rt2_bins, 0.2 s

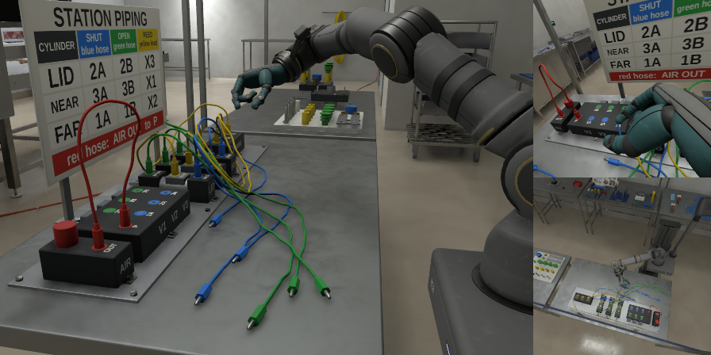R 510 -248 213, 4 81 -58, 99 -9 -5, 11, tips 13 22 104, 13 56 105, 5 37 63. Base. Camera 298 604 357, 19 -93 -31, -98 -20 0

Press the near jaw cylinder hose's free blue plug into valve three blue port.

0 139 128 95 128 128 127 219 128 128 128 128 128 128 128 128 128 128 128 128
